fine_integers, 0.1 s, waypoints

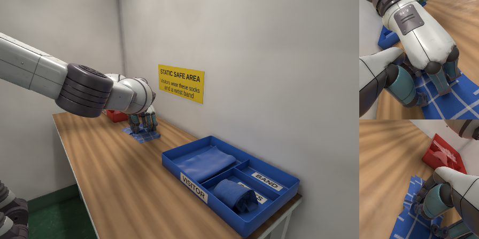R 668 -15 20, 4 1 -100, 0 100 1, 2, tips 22 48 152, 29 69 153, 6 71 154. L 740 -17 21, -4 -1 -100, 0 100 -1, 47, tips 21 -24 153, 30 -92 154, 6 -92 154. Base. Camera 273 -976 477, 55 75 -36, 81 -59 1
66818,-1470,1969,-6,31016,95,245,2200,4760,15197,2932,6942,15296,573,7147,15412,74014,-1708,2058,-28,-31014,92,4743,2129,-2391,15311,2984,-9151,15411,582,-9198,15434,0,0,0

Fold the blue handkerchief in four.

66979,-1589,1169,9,30991,47,803,2111,4308,15328,2941,7160,15378,573,7111,15348,74109,-1554,1283,-38,-31035,-1,5010,2131,-2316,15266,2983,-9209,15422,485,-9423,15620,-39,27,-1
